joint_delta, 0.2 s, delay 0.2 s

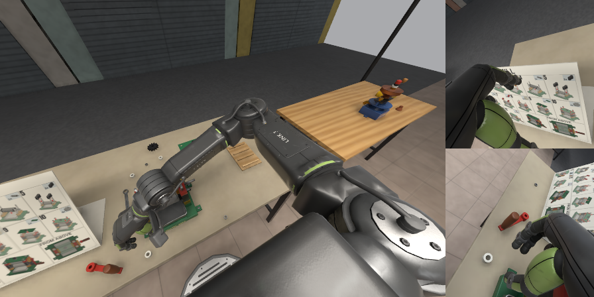R joints 85 12 -105 112 -113 41 -159, 298 127 917, -2 1 -100, 3 100 1, 34, tips 15 22 125, 23 71 126, 7 72 125, -10 41 66, -21 39 60. L joints 114 71 -86 126 -107 104 -99, 413 337 1153, 0 0 -100, -83 -56 -1, 96, tips 15 10 123, 24 -103 125, 6 -104 125, -10 -40 66, -21 -40 59. Torso joints 452. Base. Head -28 47. Camera 93 -35 1421, 60 -32 -73, -47 -88 0

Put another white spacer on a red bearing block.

R438477457450450459468500t500500500m500500500r500500500l499500500 L500501500500500500500500i499499499m500499500r500500500l500500500 B500500500
